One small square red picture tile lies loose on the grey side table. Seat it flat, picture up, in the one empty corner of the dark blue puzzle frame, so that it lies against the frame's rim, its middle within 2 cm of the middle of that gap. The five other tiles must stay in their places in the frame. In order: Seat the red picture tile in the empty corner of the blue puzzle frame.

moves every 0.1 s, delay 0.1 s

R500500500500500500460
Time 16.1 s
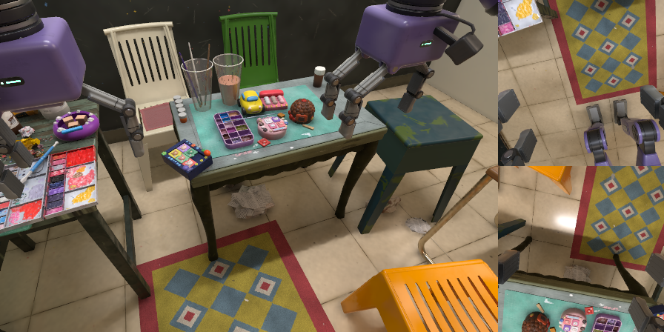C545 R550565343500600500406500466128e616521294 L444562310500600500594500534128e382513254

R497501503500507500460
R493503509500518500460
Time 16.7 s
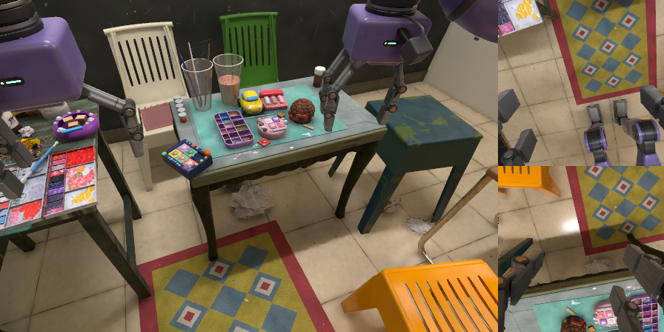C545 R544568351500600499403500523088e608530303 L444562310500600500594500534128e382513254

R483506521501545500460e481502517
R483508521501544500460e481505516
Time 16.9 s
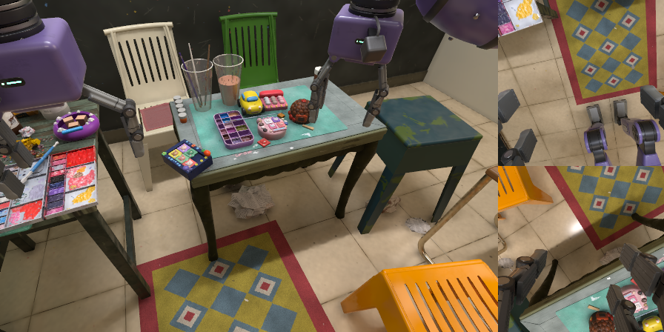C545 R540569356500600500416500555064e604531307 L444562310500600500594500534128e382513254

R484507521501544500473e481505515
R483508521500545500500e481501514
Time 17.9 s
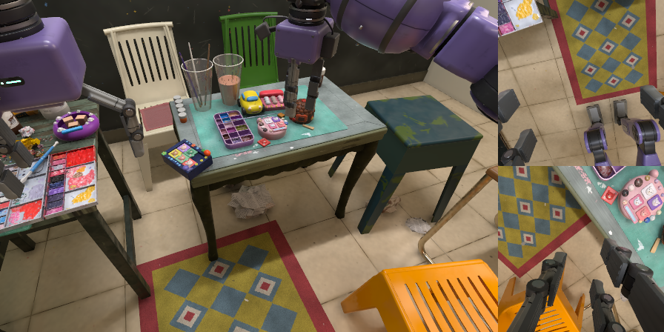C545 R522579378500600499564500577037e580538321 L444562310500600500594500534128e382513254

R484513520501545500500
R485514519501544500500
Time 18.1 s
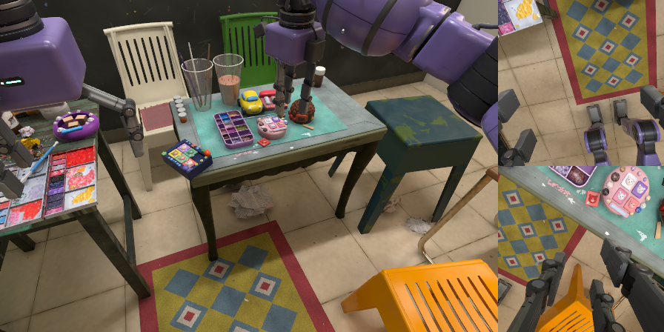C545 R518582383500600499586500551037e574540323 L444562310500600500594500534128e382513254

R485515518501544500500
R485515518501545500500
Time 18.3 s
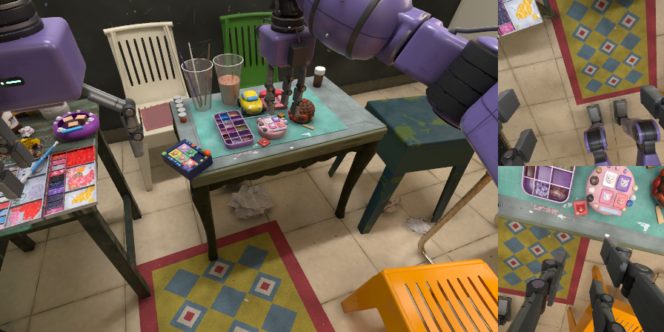C545 R515585387500600499598500520037e568542325 L444562310500600500594500534128e382513254

R486517517501545500500
R488519516501545500500
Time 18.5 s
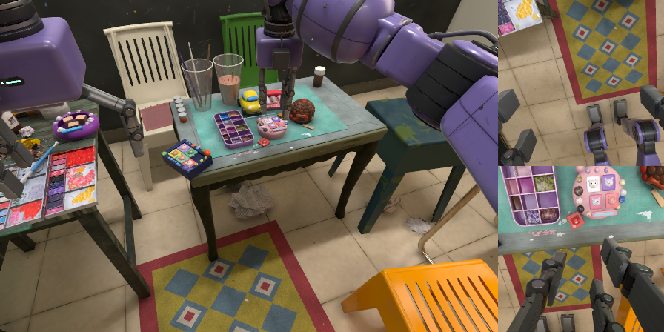C545 R512589391500600499599500486037e563543326 L444562310500600500594500534128e382513254

R489521515501544500500
R490522513501544500500
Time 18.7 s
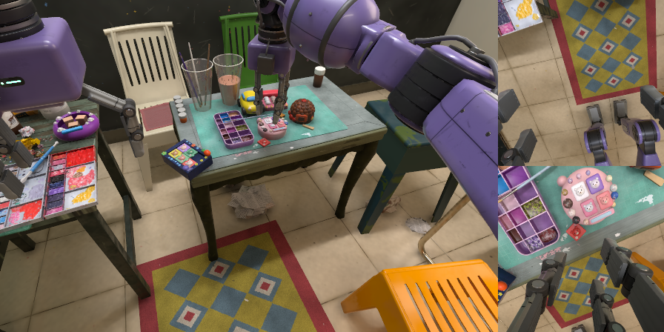C545 R510593394500600499589499454037e558545327 L444562310500600500594500534128e382513254

R492522509501541500500
R495521506501536500500
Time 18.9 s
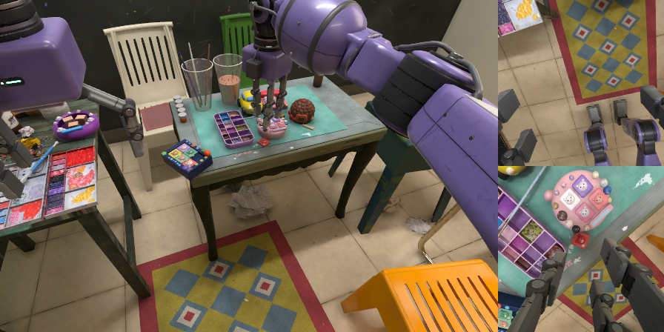C545 R508598396500600499570499428037e554547327 L444562310500600500594500534128e382513254

R497517503501527500500
R499512501501519500500
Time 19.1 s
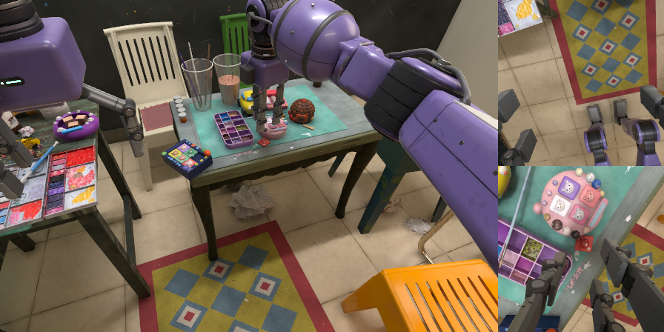C545 R507602397500600500552500415037e553549326 L444562310500600500594500534128e382513254

R500506501500511500500
R500502500500504500500
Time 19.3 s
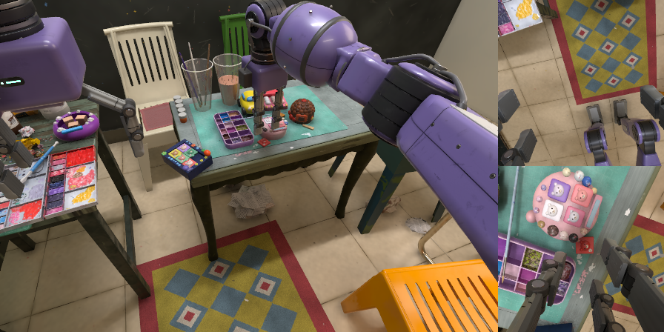C545 R507604397500600500544500410037e552550326 L444562310500600500594500534128e382513254

hold
hold
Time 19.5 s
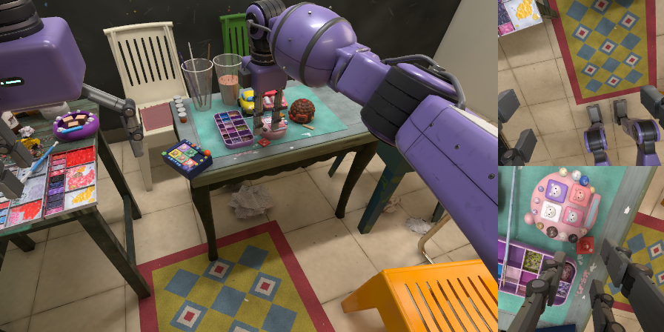C545 R507604397500600500543500410037e553550326 L444562310500600500594500534128e382513254

R501501500
R501509499
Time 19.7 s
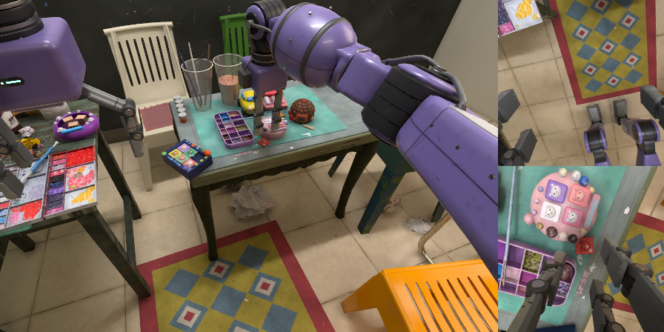C545 R507604397500600500544500410037e553550326 L444562310500600500594500534128e382513254

R501517499
R501521499
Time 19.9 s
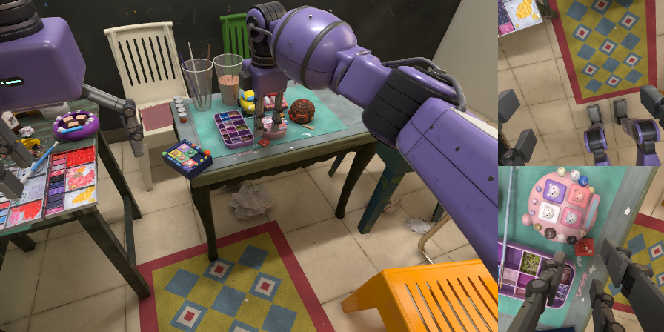C545 R507608397500600500544500410037e553552326 L444562310500600500594500534128e382513254

R501520500
R500517500
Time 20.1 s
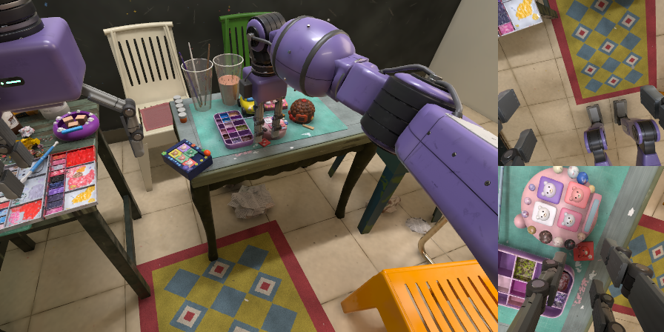C545 R508612396500600500544500410037e553553325 L444562310500600500594500534128e382513254

R500515500
R500511500
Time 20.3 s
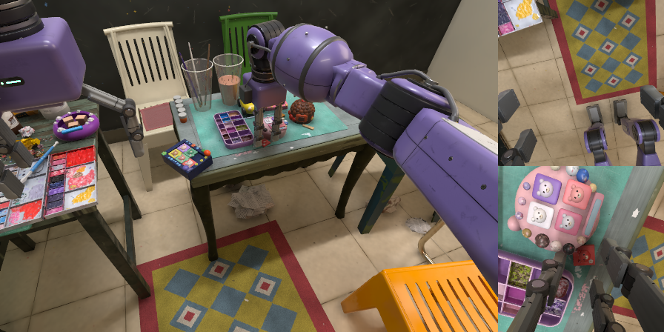C545 R508616396500600500544500410037e552555325 L444562310500600500594500534128e382513254

R500507500
R499503500
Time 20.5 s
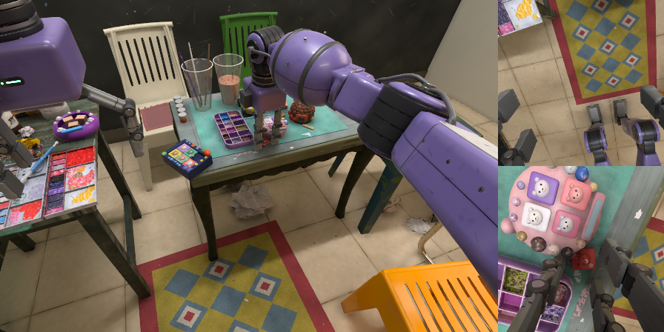C545 R508617396500600500544500410037e552556325 L444562310500600500594500534128e382513254

hold
R500500500
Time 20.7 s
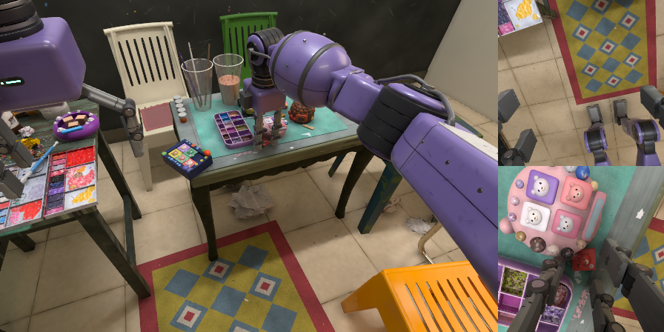C545 R507618396500600500544500410037e552556325 L444562310500600500594500534128e382513254

R500500500500501500486
hold
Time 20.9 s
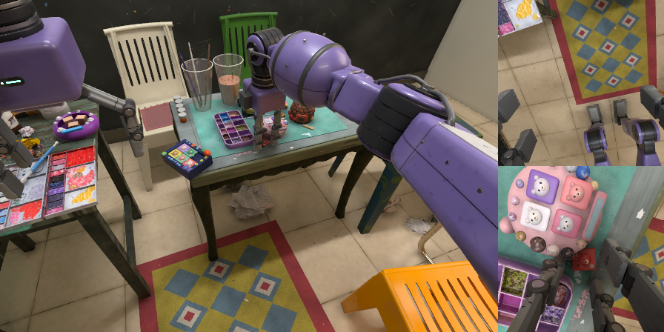C545 R507618396500600500543500410037e552556325 L444562310500600500594500534128e382513254

R500500500500500500500
hold
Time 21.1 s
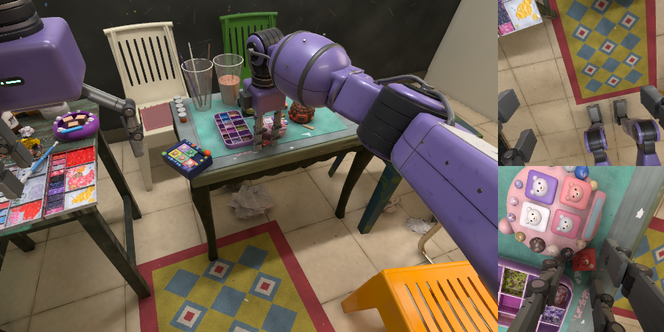C545 R507618396500600500543500410031e552556325 L444562310500600500594500534128e382513254

hold
hold
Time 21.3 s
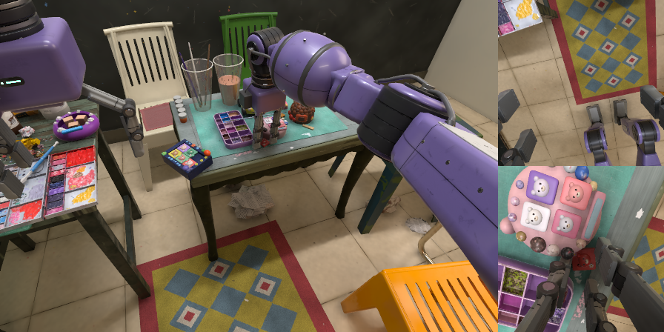C545 R507617396500600500543500410023e552556325 L444562310500600500594500534128e382513254

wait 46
R500498500
R500493500
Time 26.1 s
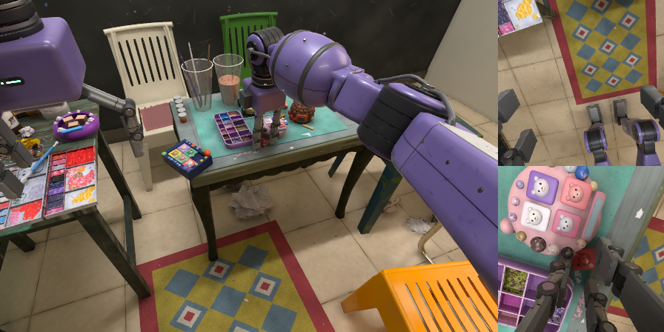C545 R507617396500600500543500410023e552556325 L444562310500600500594500534128e382513254

R500484500
R500478500
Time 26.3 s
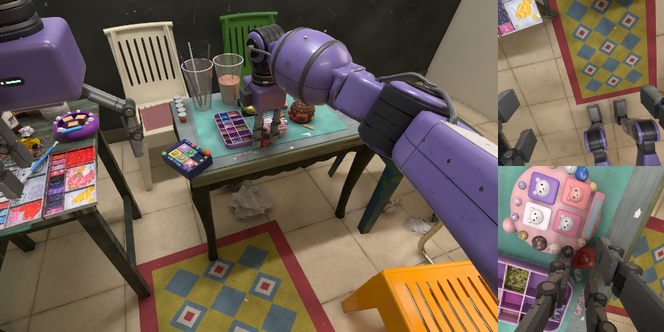C545 R507614396500600500543500410023e553554325 L444562310500600500594500534128e382513254

R500478500
R500483500
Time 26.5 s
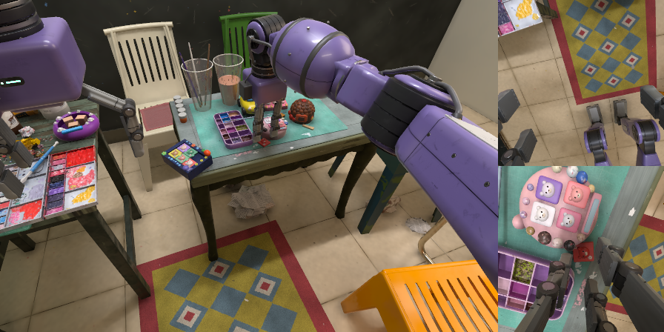C545 R507609396500600500543500410023e553552326 L444562310500600500594500534128e382513254

R500490500
hold
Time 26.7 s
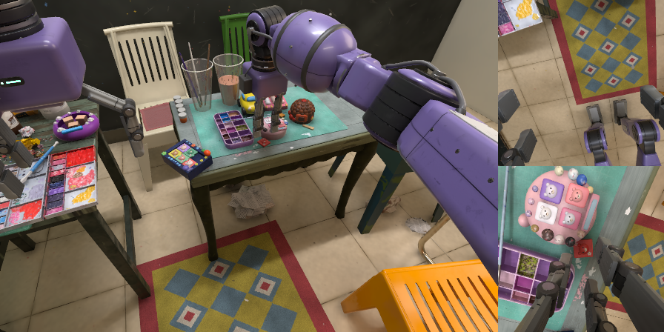C545 R507606396500600500543500410023e554551326 L444562310500600500594500534128e382513254

hold
hold
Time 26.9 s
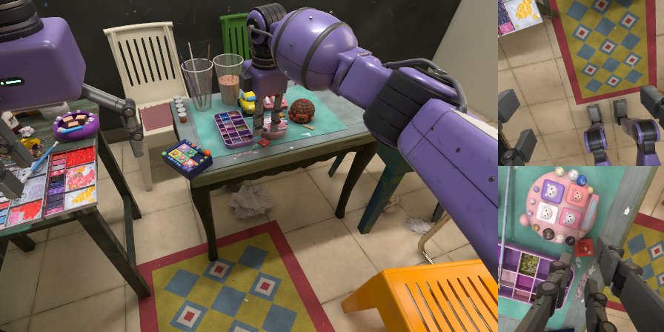C545 R507606396500600500543500410023e553551326 L444562310500600500594500534128e382513254

R500500500500500500514
hold
hold
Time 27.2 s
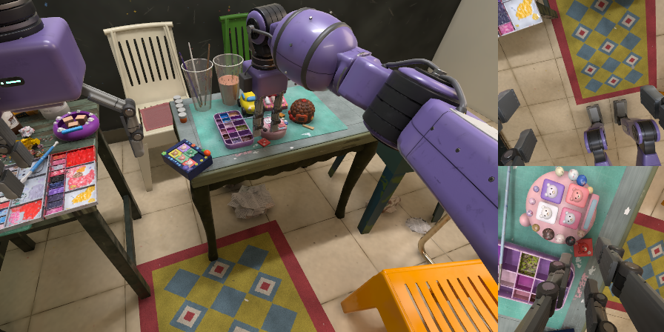C545 R507606396500600500543500410023e553551326 L444562310500600500594500534128e382513254

hold
hold
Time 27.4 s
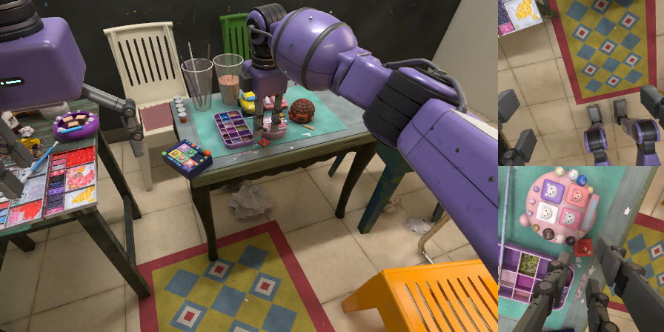C545 R507606396500600500543500410038e553551326 L444562310500600500594500534128e382513254

hold
R500501500
R500506500500499500500
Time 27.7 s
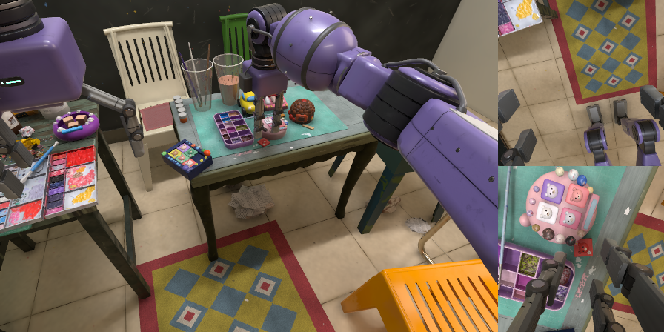C545 R507606396500600500543500410037e553551326 L444562310500600500594500534128e382513254

R499512499500498500500
R499517499
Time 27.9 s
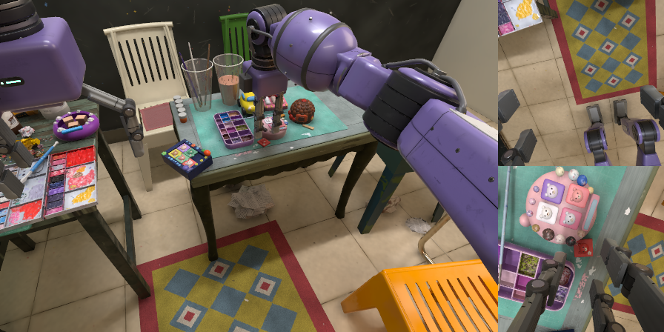C545 R507608396500600500544500410037e553552326 L444562310500600500594500534128e382513254

R500518500
R500517500
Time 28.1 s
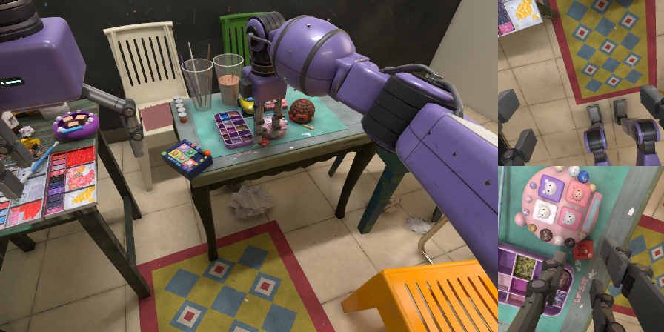C545 R507612396500600500545500411037e553554325 L444562310500600500594500534128e382513254

R500514500
R500511500
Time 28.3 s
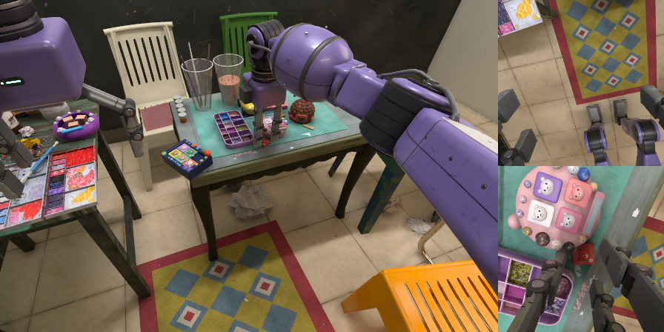C545 R507615396500600500545500411037e553555325 L444562310500600500594500534128e382513254

R500507500
R500504500
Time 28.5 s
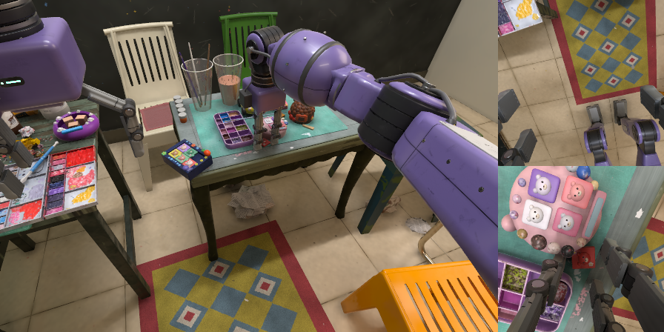C545 R507618396500600500545500411037e552556325 L444562310500600500594500534128e382513254

hold
hold
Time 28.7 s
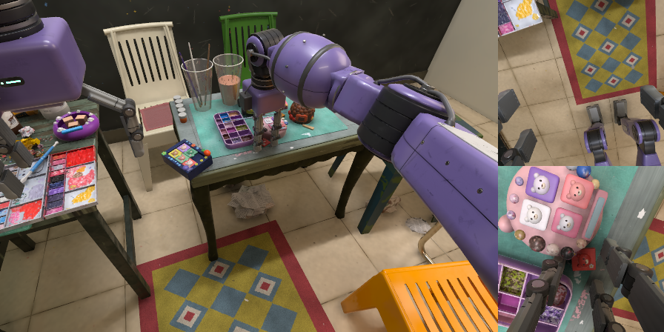C545 R507618396500600500545500411037e552556325 L444562310500600500594500534128e382513254

R500500500500500500486
hold
hold
